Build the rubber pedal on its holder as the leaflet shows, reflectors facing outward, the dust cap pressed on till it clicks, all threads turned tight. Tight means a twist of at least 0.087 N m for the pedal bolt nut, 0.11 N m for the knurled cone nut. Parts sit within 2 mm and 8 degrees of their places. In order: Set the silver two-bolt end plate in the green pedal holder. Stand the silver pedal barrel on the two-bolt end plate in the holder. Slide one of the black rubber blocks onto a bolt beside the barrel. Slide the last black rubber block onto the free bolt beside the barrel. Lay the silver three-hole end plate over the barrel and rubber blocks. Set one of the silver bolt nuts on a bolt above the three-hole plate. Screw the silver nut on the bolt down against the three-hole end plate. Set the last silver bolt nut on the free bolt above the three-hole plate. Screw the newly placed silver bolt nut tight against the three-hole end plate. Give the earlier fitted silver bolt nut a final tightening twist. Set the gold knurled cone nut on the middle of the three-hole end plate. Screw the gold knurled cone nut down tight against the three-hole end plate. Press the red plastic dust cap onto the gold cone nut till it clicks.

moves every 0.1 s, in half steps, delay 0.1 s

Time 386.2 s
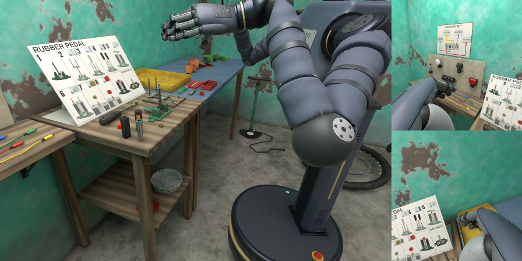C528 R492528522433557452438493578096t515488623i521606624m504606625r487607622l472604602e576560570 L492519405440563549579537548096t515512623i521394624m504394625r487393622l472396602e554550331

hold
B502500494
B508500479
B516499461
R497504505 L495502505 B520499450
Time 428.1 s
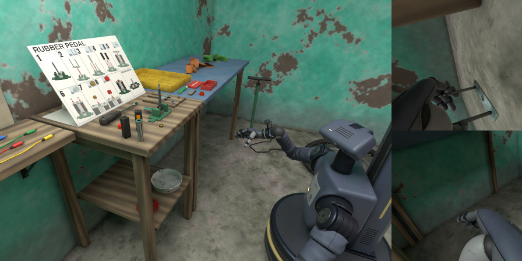C528 R573678546421557478468493595096t515488623i521606624m504606625r487607622l472604602e668710562 L476769358466544417592499462036t516471623i521408626m504432625r488423622l472421609e581726352

L539450556501524496500
L539452556501524496500
L537452555501526496500
L537450555501526496500
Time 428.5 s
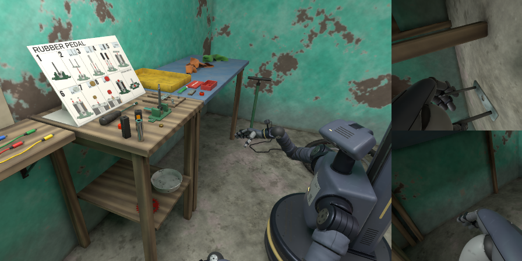C528 R573678546421557478468493595096t515488623i521606624m504606625r487607622l472604602e668710562 L484759371452546425583497445036t516471623i521408626m504432625r488423622l473421609e586723343

L537450555501526496500t498492498
L537450555501526496500
L537452555501526496500
L535452555501526496500
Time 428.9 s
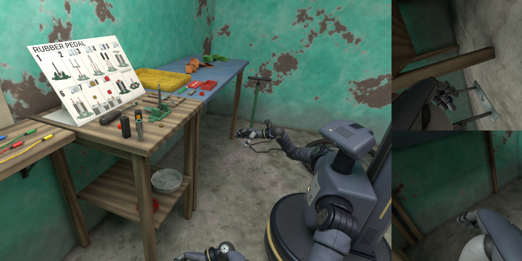C528 R573678546421557478468493595096t515488623i521606624m504606625r487607622l472604602e668710562 L491748384439548437570496429036t515471623i521408626m504432625r488423622l472421609e588719336

L533452554501526496500e488470482
L533452556501526496500
L533452556501528496500
L532452558502528494500t501492499i499503500
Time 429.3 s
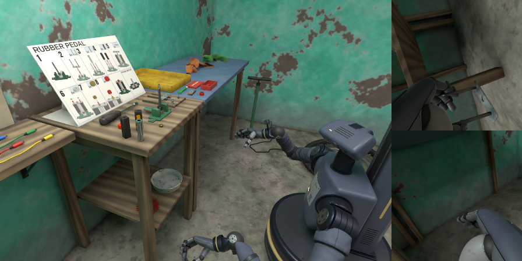C528 R573678546421557478468493595096t515488623i521606624m504606625r487607622l472604602e668710562 L499737397429550451554494416036t515471623i521408626m504432625r488423622l472421609e586713332

L530452560502528494500
L530454560501528496500
L528454559501528496500
L528454559501528496500
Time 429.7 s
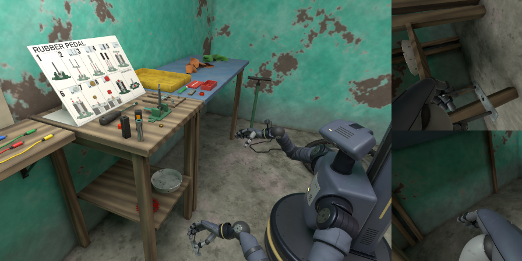C528 R573678546421557478468493595096t515488623i521606624m504606625r487607622l472604602e668710562 L506726412421553469532493405036t516472623i521409626m504432625r488423622l472421609e581708332

L527454561502530494500
L525456562502530494500
L523456562501530496500
L523456562501530496500
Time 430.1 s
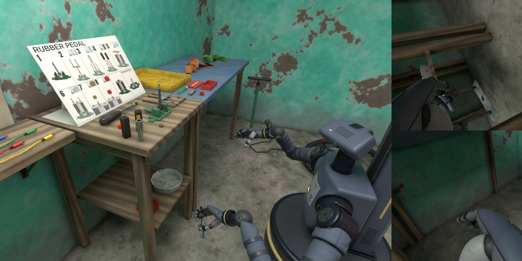C528 R573678546421557478468493595096t515488623i521606624m504606625r487607622l472604602e668710562 L511717425418555486512493401036t516472623i521409626m504432625r488423622l472421609e577706334

L521456563503530495500
L518458565503532495500
L518460565502532494500
L516460564502530494500
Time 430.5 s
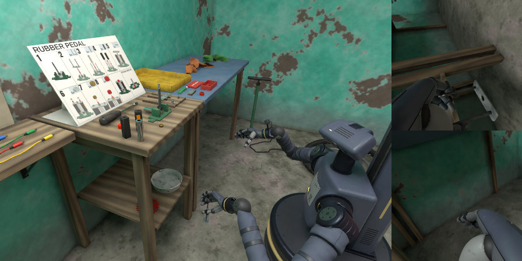C528 R573678546421557478468493595096t515488623i521606624m504606625r487607622l472604602e668710562 L515708440419558506488494401036t516472623i521409626m504432625r488423622l472421609e570703341

L516460566501530496500
L516458566501532496500
L516458564502532494500
L516460564503530495500
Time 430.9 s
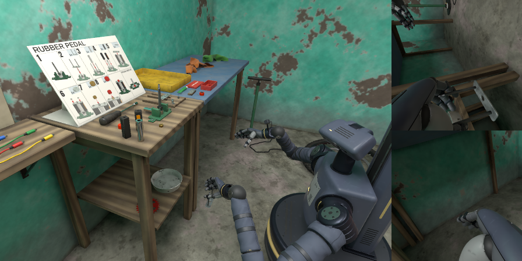C528 R573678546421557478468493595096t515488623i521606624m504606625r487607622l472604602e668710562 L519699456425561525465495406036t516472623i521409626m504432625r488423622l472421609e562700351

L514466555503526497500
L511472544501522498500t499491498
L506484524501512498500
L502494509501504498500
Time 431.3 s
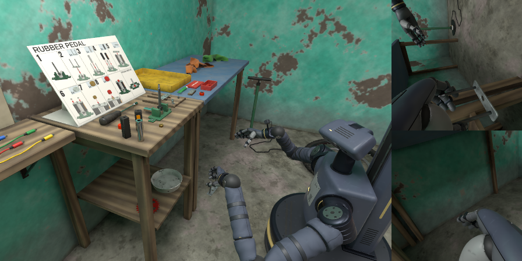C528 R573678546421557478468493595096t515488623i521606624m504606625r487607622l472604602e668710562 L522692467432563539448497414036t516472623i521409626m504432625r488423622l472421609e556697361

hold
hold
L501500498
R500496500 L501498498
R500492500e500492500 L500492500e501492498
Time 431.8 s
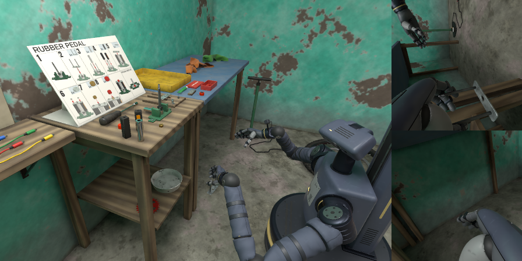C528 R573678546421557478468493595096t515488623i521606624m504606625r487607622l472604602e668710562 L522692468433563539448497415036t516472623i521409626m504432625r488423622l472421609e555697362

R500484500e501484498 L500484500e501484498
R500478500e501478498 L500476500e501478498
R501474498e500472500 L500472500e501474498
R501466498e500466500 L500466500e500468500
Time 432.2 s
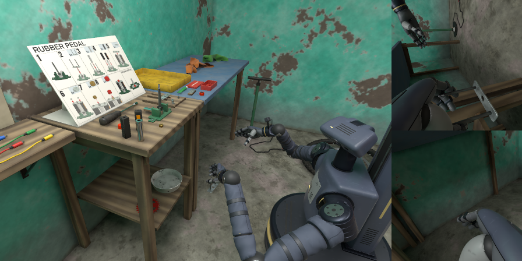C528 R573674546421557478468493595096t515488623i521606624m504606625r487607622l472604602e668707562 L522688468433563539448497415036t516472623i521409626m504432625r488423622l472421609e555693362

R500458500e500460500 L500460500e500462500
R500454500e498456501 L500454500e500458500
R500450500e495454503 L500450500e498454499
R500450500e495454503 L501450498e498454499
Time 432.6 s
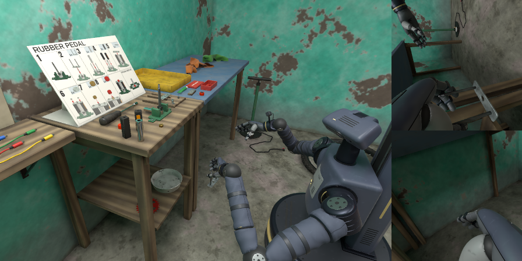C528 R573664546421557478468493595096t515488623i521606624m504606625r487607622l472604602e667698562 L522679468433563539448497415036t516472623i521409626m504432625r488423622l472421609e555685362

R500456500e498456501 L501454498e500458500
R500460500e500460500 L500458500e500460500
R500460500e501462498 L499460502e500460500
R500458500e500458500 L500458500e500458500
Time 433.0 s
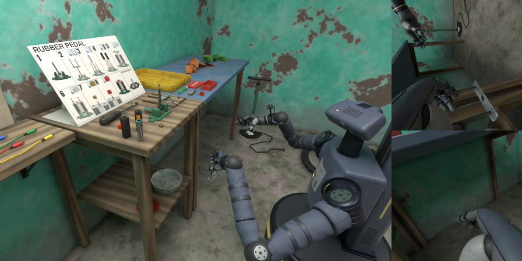C528 R573654546421557478468493595096t515488623i521606624m504606625r487607622l472604602e667688562 L522669468433563539448497415036t516472623i521409626m504432625r488423622l472421609e555675362

R500460500e502460501 L502460501e501460498
R502460501e500460500 L502460501e501460498
R502460501e500462500 L500460500e501462498
R500462500e500462500 L501460498e501462498
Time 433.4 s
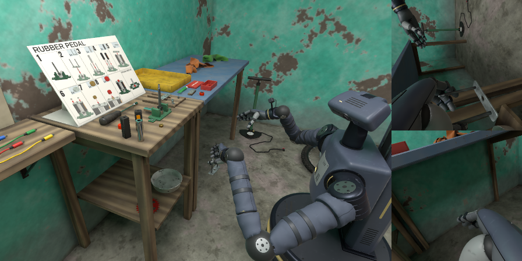C528 R573645546421557478468493595096t515488623i521606624m504606625r487607622l472604602e667679562 L522660468433563539448497415036t516472623i521409626m504432625r488423622l472421609e555666362

R500464500e500462500 L500462500e501464498
R500462500e500462500 L500462500e500464500
R500462500e500462500 L500462500e500462500
R501462498e500462500 L500462500e501462498
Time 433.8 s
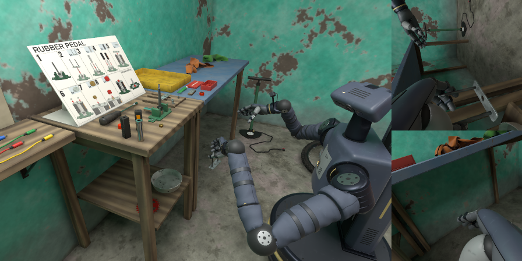C528 R573637546421557478468493595096t515488623i521606624m504606625r487607622l472604602e667671563 L522651468433563539448497415036t516472623i521409626m504432625r488423622l472421609e555658363

R500462500e500462500 L500462500e500462500
R500460500e500462500 L500460500e500462500
R500460500e500462500 L500460500e500462500
R500460500e500462500 L500460500e501462498
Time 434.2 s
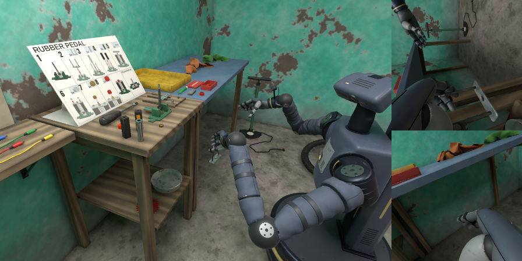C528 R573628546421557478468493595096t515488623i521606624m504606625r487607622l472604602e667662563 L522643468433563539448497415036t516472623i521409626m504432625r488423622l472421609e555649363

R500462500e500462500 L500462500e501462498
R500462500e500462500 L500462500e501462498
R500462500e500462500 L500460500e500462500
R500462500e500462500 L501460498e500462500
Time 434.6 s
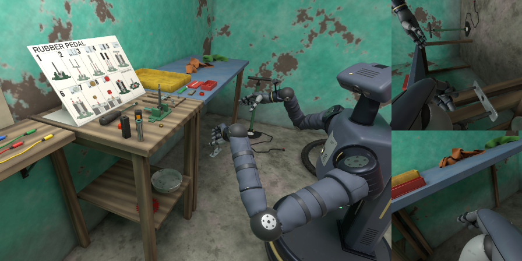C528 R573620546421557478468493595096t515488623i521606624m504606625r487607622l472604602e667654562 L522634468433563539448497415036t516472623i521409626m504432625r488423622l472421609e555640362

R500462500e500462500 L502462501e501464498
R502462499e500462500 L502462501e501464498
R502462499e500464500 L500462500i501503501e500464500
R500464500e501464498 L500462500e501464498
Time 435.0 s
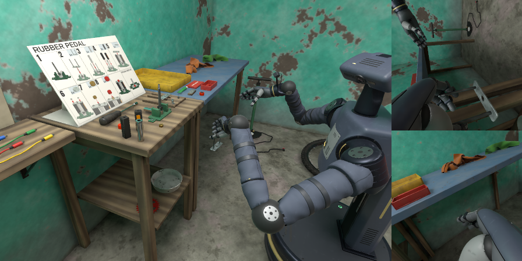C528 R573612545421557478468493595096t515488623i521606624m504606625r487607622l472604602e667645563 L522626468433563539448497415036t516472623i521409626m504432625r488423622l472421609e555632363

R500460500e500462500 L500460500e501462498
R500462500e500462500 L500462500e501462498
R500462500e500462500 L500462500e501462498
R500462500e500462500 L500462500e500462500
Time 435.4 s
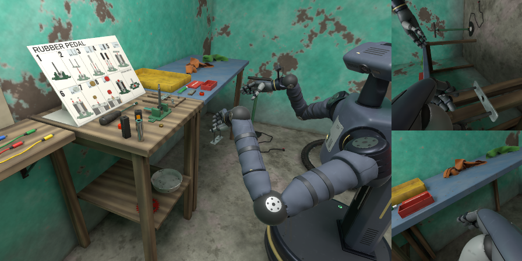C528 R573603546421557478468493595096t515488623i521606624m504606625r487607622l472604602e667637562 L522617468433563539448497415036t516472623i522408626m504432625r488423622l472421609e555624363

R500460500e500462500 L501460498e500462500
R500462500e502462499 L501462498e502462499
R500460500e502458499 L500460500e501460498
R501458498e500458500 L500456500e500458500
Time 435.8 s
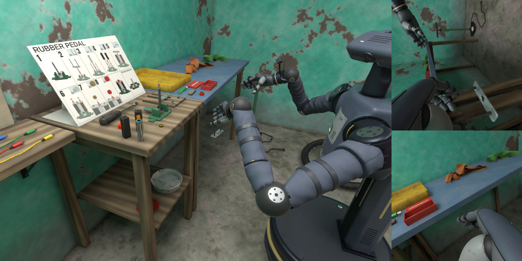C528 R573594546421557478468493595096t515488623i521606624m504606625r487607622l472604602e667628562 L522609467433563539448497415036t516472623i522408626m504432625r488423622l472421609e555615362

R501458498e500458500 L502458501e500458500
R500458500e500458500 L502458501e500458500
R500460500e502460501 L500458500e500460500
R500464500e502462499 L500462500e501462498
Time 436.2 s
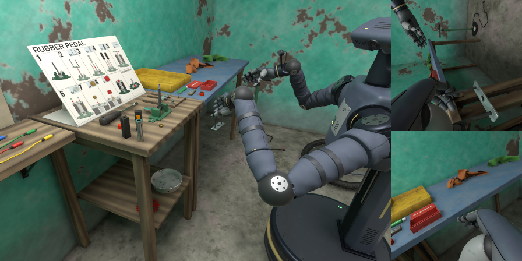C528 R573585546421557478468493595096t515488623i521606624m504606625r487607622l472604602e667619562 L522599468433563539448497415036t516472623i522408626m504432625r488423622l472421609e555606362

R500468500e507466498 L500470500e503464497
R502474501e507472498 L500476500e503472497
R502482501e504482499 L501482498e502482499
R500490500e500490500 L500488500t501491497i499504500m500505498e501490498
